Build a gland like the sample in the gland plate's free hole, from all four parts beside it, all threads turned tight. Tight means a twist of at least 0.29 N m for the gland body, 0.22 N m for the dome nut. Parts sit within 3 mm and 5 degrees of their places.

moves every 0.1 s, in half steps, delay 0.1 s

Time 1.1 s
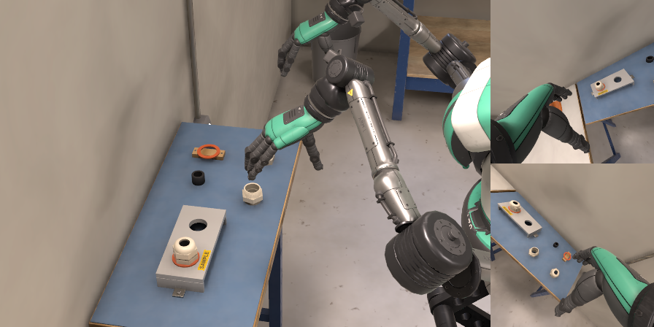C538 R527742646500600500400500499096t515488623i521606624m504606625r487607622l472604602e611750667 L510726538499600500600501501096t515512623i521394624m504394625r487393622l472396602e559707461

hold
Rm500498500
Ri498500500m500481499r500489501l500498501
Ri496500500m500456485r500458494l502476507
Ri495500500m502445462r502436467l506446496
Rm502458456r503449447l507439468
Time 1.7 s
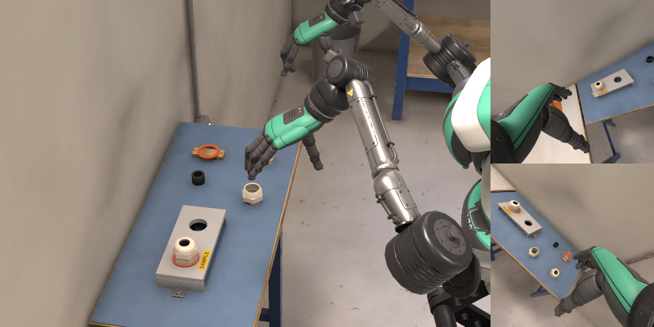C538 R527742646500600500400500499081t515488623i517606624m504562610r488563614l474578609e611750667 L510726538499600500600501501096t515512623i521394624m504394625r487393622l472396602e559707461

Ri498500500m502482468r502476456l504462454
Rl502488463
Rm500499494l500500483
Ri500499500m500500496r500501495l501500494
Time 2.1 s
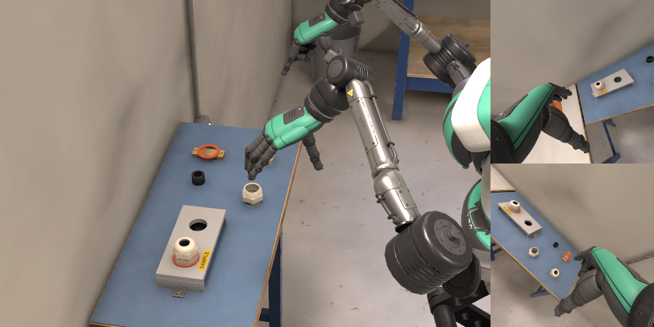C538 R527742646500600500400500499072t515488623i516605624m506544578r490539570l479539562e611750667 L510726538499600500600501501096t515512623i521394624m504394625r487393622l472396602e559707461

R488512503t500506501i500494501
R467530509500502500500t500511501i500489501m500500498
R446550515t500512501i499485498
R429566517500504500500t500511499i499486492
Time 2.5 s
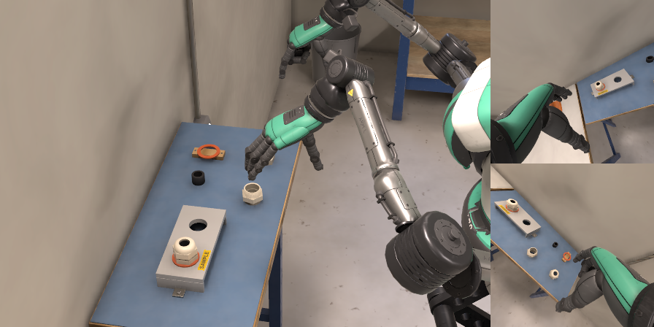C538 R522747647500600500400500500056t515498624i515593625m506544574r490540566l479539559e611749667 L510726538499600500600501501096t515512623i521394624m504394625r487393622l472396602e559707461

R420576521t500511494i500487485
R418578521498504501500t500513485i501489485
R418578521t501511484i502490491
R420578521501504502500t501508488i502490497
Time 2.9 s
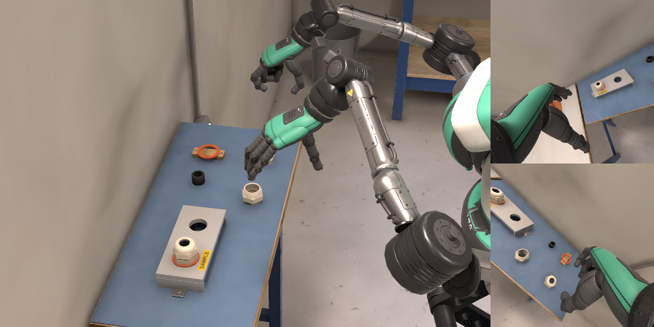C538 R505763652501600499400501502031t516514612i516576608m506544574r490540566l479539559e609739667 L510726538499600500600501501096t515512623i521394624m504394625r487393622l472396602e559707461

R420580521501504502500t501510495i501490500
R420580521t501510498i501495500e442436478
R420580521499504503500t501511499i500495499e429454472
R420582521t499500499
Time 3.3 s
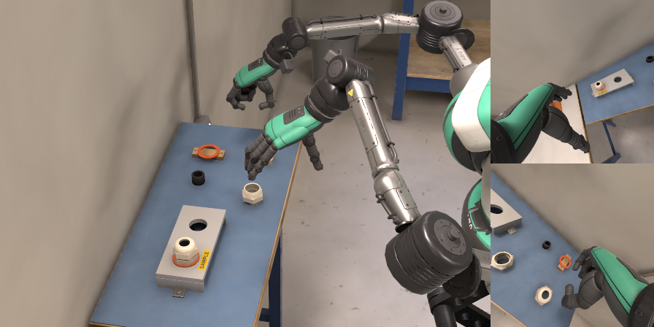C538 R492777655501600500400501504017t517523607i517568608m506544574r490540566l479539559e601727664 L510726538499600500600501501096t515512623i521394624m504394625r487393622l472396602e559707461

R423580522501504504500t500504498i501491496m500500497r500500497l500501498
R426582520501504502500t500498500i500498500m500500501r500499500l500501500
R438574516501504502500t501502501i500500501m500500501r500500501l500500501
R456560509t500502501r500500501
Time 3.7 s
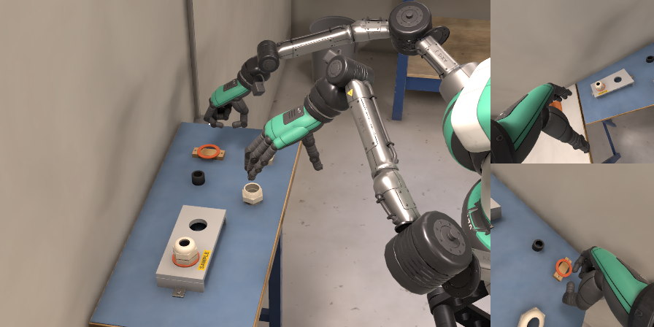C538 R475795660501600500400501506012t517526606i518564607m506543574r490540566l479539559e581725655 L510726538499600500600501501096t515512623i521394624m504394625r487393622l472396602e559707461

R476538505t500506498i501494498m500500499r500501499l500500499
R490516502499502503500t500502500i500501500m500500501r500500499l501500500
Rr500500501
Ri499503501m500500501r500500501l500500501 L502498499
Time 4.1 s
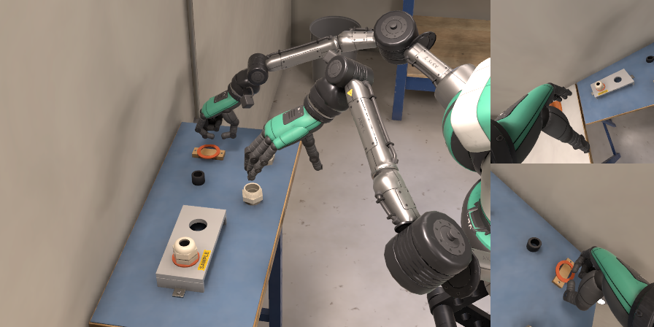C538 R472800660500600500400500507009t517530606i518564607m506543574r490540566l479539559e577727653 L510726538499600500600501501096t515512623i521394624m504394625r487393622l472396602e559707461

hold
R500502500
R500514500
R499528498503500501500
R501538497
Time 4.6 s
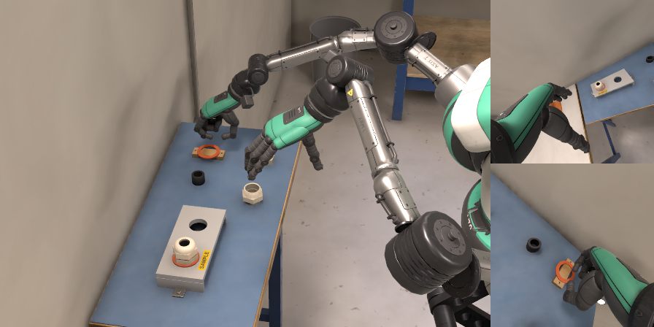C538 R472802660500600500400500507010t517529607i518564608m506543575r490540566l478539560e576728653 L510726538499600500600501501096t515512623i521394624m504394625r487393622l472396602e559707461

R499540498
R500534500
R500524500
hold
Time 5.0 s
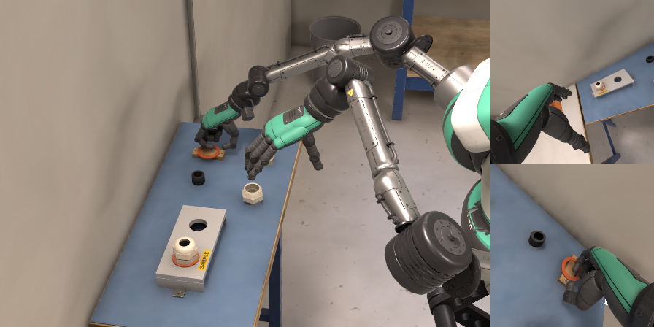C538 R472809660500600501400500507010t517529607i518564608m506543575r490540566l478539560e574730652 L510726538499600500600501501096t515512623i521394624m504394625r487393622l472396602e559707461

hold
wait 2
Rt500503500i500497500
Rt500505500i500495500
hold
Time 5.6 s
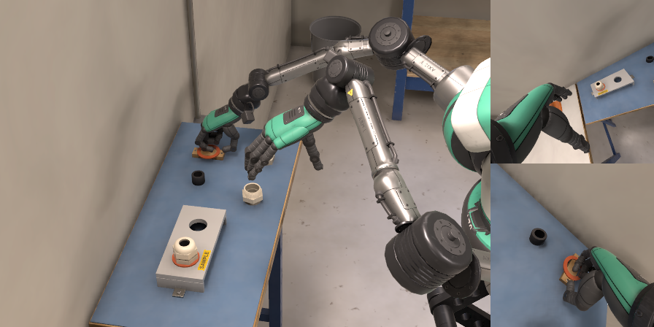C538 R472810660500600501400500507009t517530607i518564608m506543574r490540566l478539560e574731652 L510726538499600500600501501096t515512623i521394624m504394625r487393622l472396602e559707461

Ri500495500
Rt500502500i500495500
Ri500495500
Rt500502500i500495500
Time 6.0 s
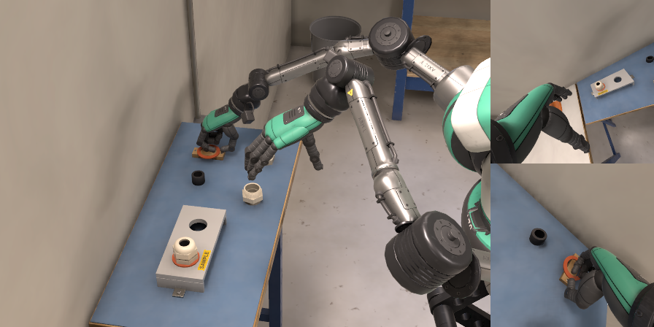C538 R472810660500600501400500507001t517535607i518557608m506543574r490540566l478539560e574731652 L510726538499600500600501501096t515512623i521394624m504394625r487393622l472396602e559707461

Rt500503500i501495500
Rt500503500i500495500
Rt500499499i500499499
Rt501502497i501497497m500501499r500500499l501500499
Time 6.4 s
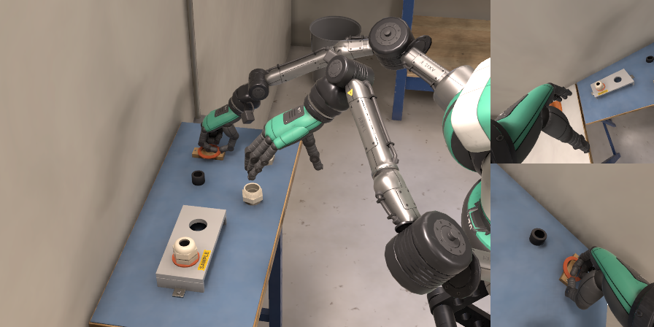C538 R472810660500600501400500507000t517536607i519554609m506543574r490540566l478539560e574731652 L510726538499600500600501501096t515512623i521394624m504394625r487393622l472396602e559707461

Rt501503497i501496497m500500497r500500497l501500497
R501494497m500500497
R501474487m500500497r500500497
R498454468497500499500t500504498m500500497r500500497l500500498
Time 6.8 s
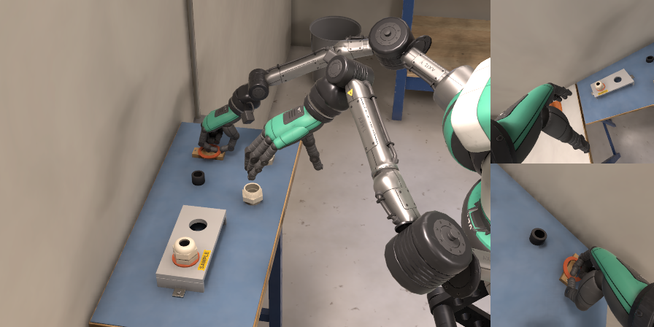C538 R472809660500600501400500507000t518535606i519553608m506543572r490540564l479539557e575729653 L510726538500600500600500501096t515512623i521394624m504394625r487393622l472396602e559707461

R499446436m500500497l500500498
R498452406m500500497r500500497l500500498
R497460389m500500497r500500497l501501498
R497468387
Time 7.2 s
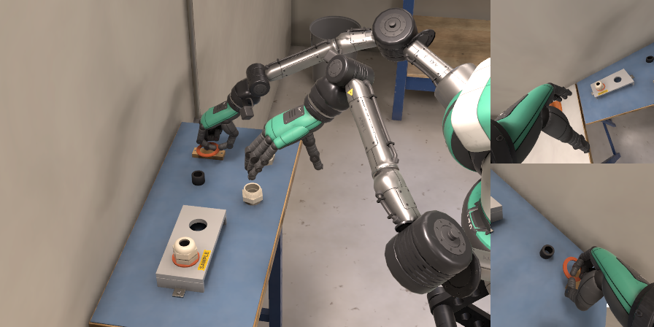C538 R471800648500600499400500507000t517535606i519554608m506543568r490540561l479539555e575723651 L510726538499600500600501501096t515512623i521394624m504394625r487393622l472396602e559707461

R499474389m500501497r500501498l500501498
R498476387
R498478387e477480468
R498480385r500501499l500501499e477502479
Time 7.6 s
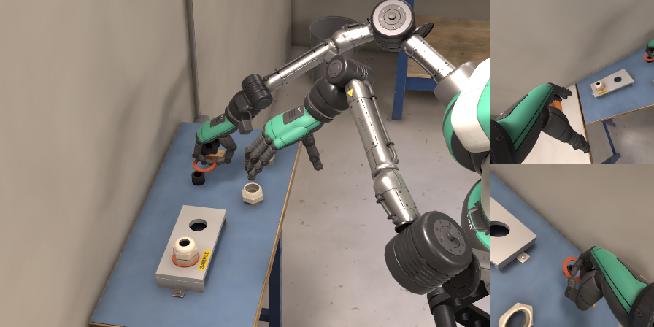C538 R471794623500600500400500507000t517535606i519554608m506544565r490541558l479541553e570713642 L510726538500600500600500501096t515512623i521394624m504394625r487393622l472396602e559707461

R498486385e472518483
R496490386e467512472
R497494387500500500500e463512465
R497500394e463510461
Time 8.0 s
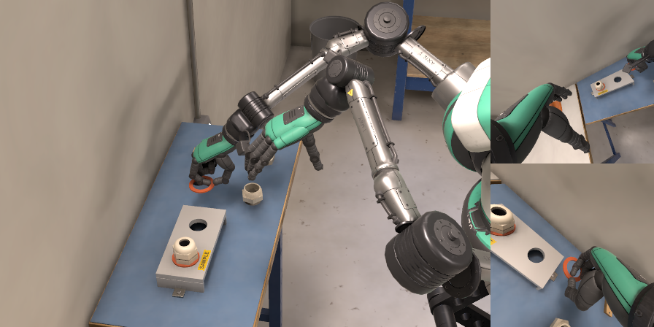C538 R470792602500600500400500507000t517535606i519554608m506545564r490542558l478542552e566715638 L510726538499600500600501501096t515512623i521394624m504394625r487393622l472396602e559707461

R498510417e469510465
R498518447e475514473
R499514475e487512490
Re496510501
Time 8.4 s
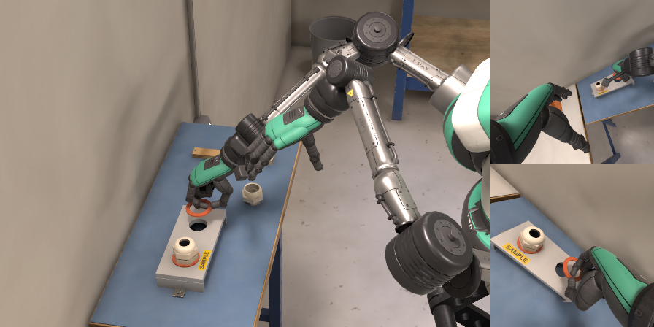C538 R470794585500600500400500507000t517535606i519554608m506545564r490542558l478542552e560717631 L510726538500600500600500501096t515512623i521394624m504394625r487393622l472396602e559707461

hold
hold
R503500501
R500504500
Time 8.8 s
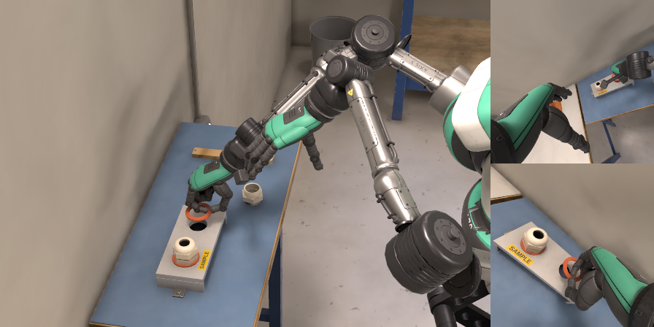C538 R470794584500600500400500507000t517535606i519554608m506545564r490542558l478542552e559718632 L510726538500600500600500501096t515512623i521394624m504394625r487393622l472396602e559707461

R500508500
R499510498
R499510498
R499510498
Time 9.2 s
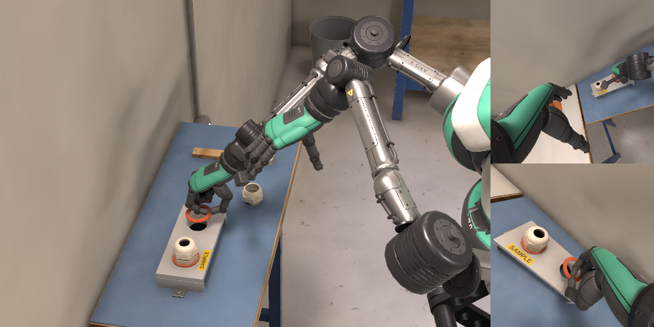C538 R470796584500600500400500507000t517535606i519554608m506545564r490542558l478542552e559719631 L510726538499600500600501501096t515512623i521394624m504394625r487393622l472396602e559707461

R499510498
R499510498
R499510498
R499512498
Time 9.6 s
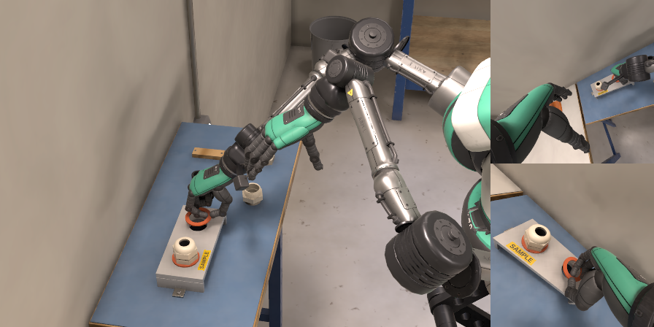C538 R469798584500600499400500507000t517535606i519554608m506545564r490542558l478542552e558719631 L510726538499600500600501501096t515512623i521394624m504394625r487393622l472396602e559707461

R499512498
R500512500
R500510500
R502510499
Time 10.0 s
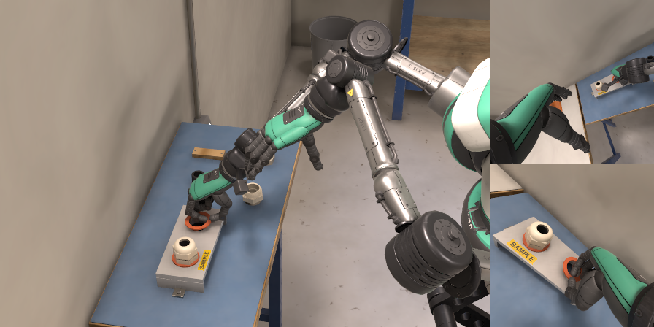C538 R469801583500600500400500507000t517535606i519554608m506545564r490542558l478542552e557720630 L510726538499600500600501501096t515512623i521394624m504394625r487393622l472396602e559707461

R502510499
R500510500t500503500i500497499r499501500
R500510500
R500508500
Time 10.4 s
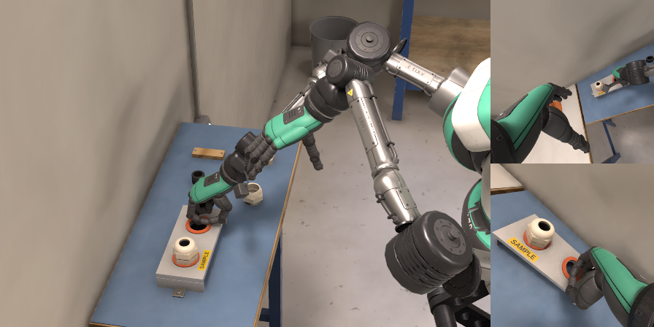C538 R469803583500600499400500507000t518539605i519550607m506544564r490542557l478542552e557721630 L510726538499600500600501501096t515512623i521394624m504394625r487393622l472396602e559707461

Rt500503499i500497499
hold
R500500500500500500500
hold
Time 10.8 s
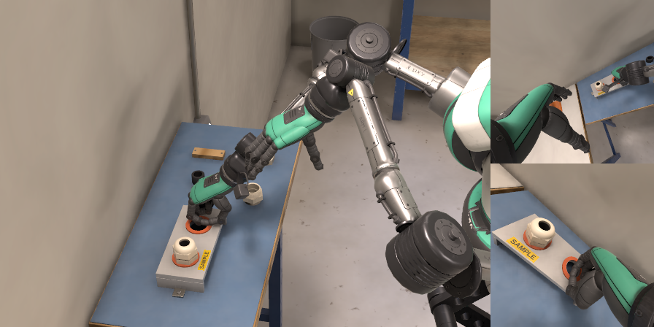C538 R469803583500600499400500507000t517539605i520550606m506544564r490542558l478542552e557721630 L510726538499600500600501501096t515512623i521394624m504394625r487393622l472396602e559707461

Rt501503499
hold
hold
R500478500t500502500i500499500
R503456503502500499500t498493506i498510506m500499503r500500502l501500501
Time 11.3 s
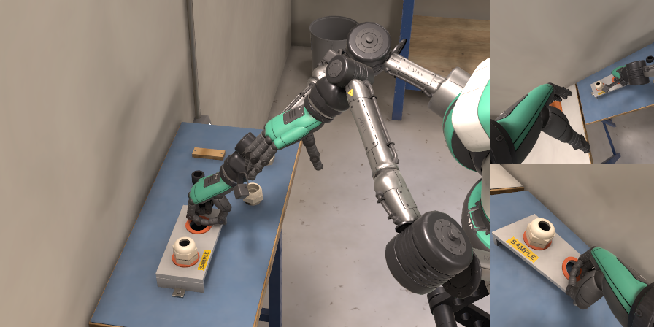C538 R469802583500600499400500507000t517539606i519550607m506544564r490542558l478542552e557721630 L510726538500600500600500501096t515512623i521394624m504394625r487393622l472396602e559707461

R517442521502496499500t498479510i497524508m500499504r500500504l501498505
R537450544500494500500t497472510i497530508m500499508r500499504l501497505
R550466566500492500500i497526506m500500507r500499503l501498505
R558484576500492500500t499487502r500500502l500499504
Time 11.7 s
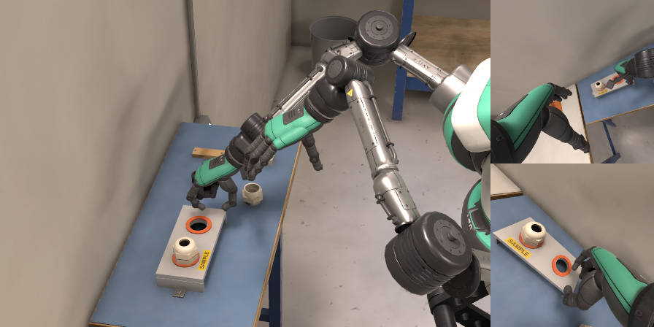C538 R475792591500600500400500504033t515513617i516580617m506543572r490541562l479539557e565717639 L510726538500600500600500501096t515512623i521394624m504394625r487393622l472396602e559707461

R561496579500492500500r500500502l500500502
R560500577499492498500i500501500m500500501r500500502l500500501
R558504576499492498500
R556510571499492498500r500499501
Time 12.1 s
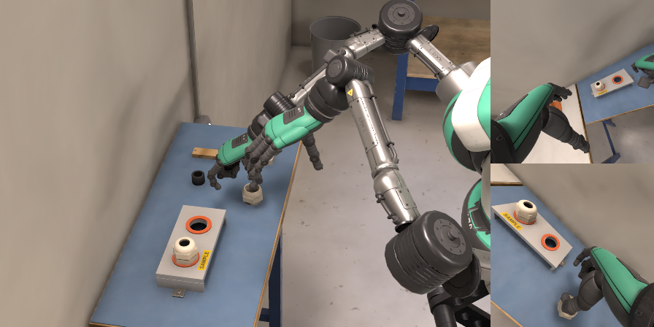C538 R485792605500600500400500499041t514508617i515585618m506543574r490541564l479539559e576719650 L510726538500600500600500501096t515512623i521394624m504394625r487393622l472396602e559707461

R544516556500492500500r500499501
R530518538502492499500
R514512518502494499500r500500501
Rr500500501
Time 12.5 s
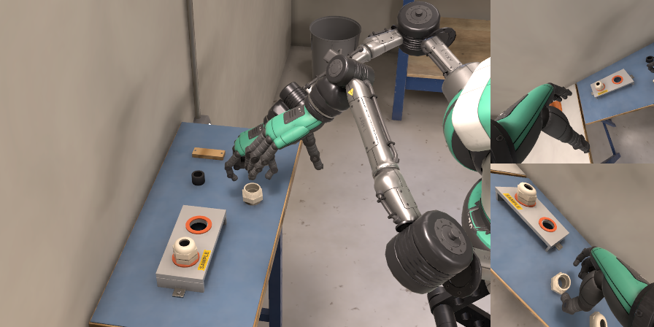C538 R494795616500600500400500493041t515508617i515585618m506543574r490540565l479539559e589726660 L510726538500600500600500501096t515512623i521394624m504394625r487393622l472396602e559707460

hold
hold
hold
R501500504
R505500507 B500500502
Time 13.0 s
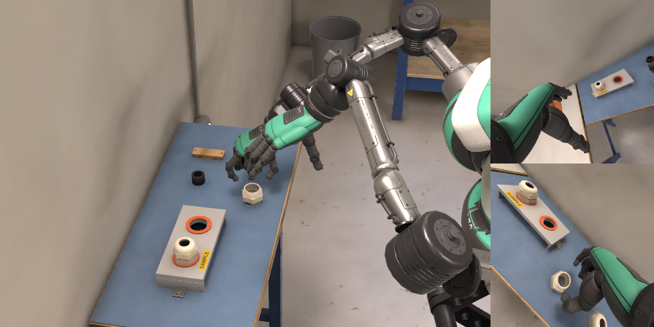C538 R493795616500600500400500493041t515508617i515585618m506543574r490540566l479539559e589726660 L510726538499600500600501501096t515512623i521394624m504394625r487393622l472396602e559707461

R506500510500502500500 B500500506
R510498515500504500500 B500500509
R513498521500506500500 B500500512
R515498526500506500500 B500500514
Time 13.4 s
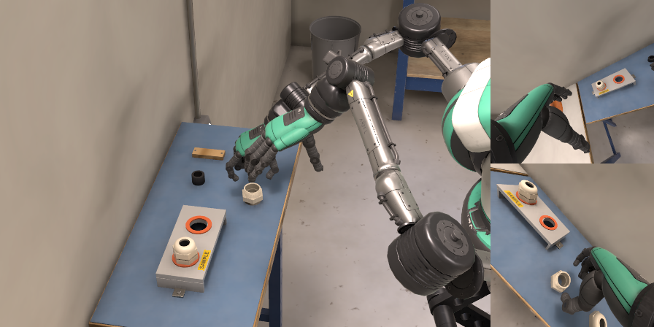C538 R494795616500600500400500493041t515508617i515585618m506543574r490540566l479539559e590727660 L510726536500600500600500502096t515512623i521394624m504394625r487393622l472396602e560707460

R518500529500506500500 B500500516
R522500534500506500500 B500500518
R524500538500508500500 B500500520
R525500542500510500500 B500500523
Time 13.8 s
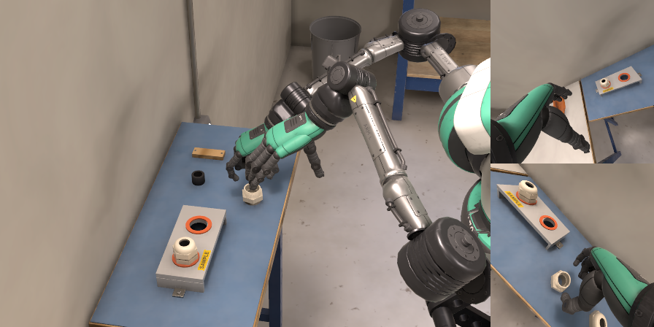C538 R494795616500600500400500493041t515508617i515585618m506543574r490540566l479539559e590731661 L510726531500600500600500507096t515512623i521394624m504394625r487393622l472396602e563707457

R525500542500510500500 B500500524
R526500544499510498500 B500500524
R526498545499508498500 B500500524
R526498545500508500500 B500500525
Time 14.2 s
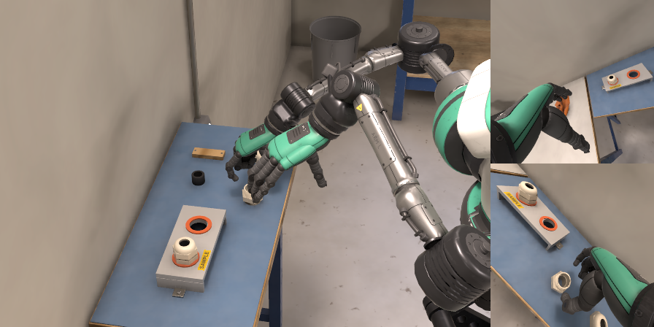C538 R494795616500600500400500493041t515508617i515585618m506543574r490540566l479539559e591740662 L511726523500600500599500513096t515512623i521394624m504394625r487393622l472396602e569707452

R526500545502510499500 B500500525
R526500544502510499500e541546505 B500500524
R525500542500510500500 B500500523
R524500540500508500500 B500500522
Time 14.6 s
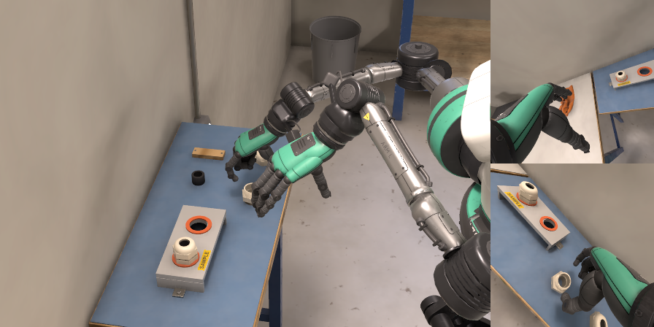C538 R493795615500600500400500493041t515508617i515585618m506543574r490540566l479539559e591754661 L513726514500600500598500521096t515512623i521394624m504394625r487393622l472396602e576707447

R521498537500508500500 B500500520
R519498533502506499500 B500500518
R518500529502506499500 B500500516
R514500525500504500500 B500500514
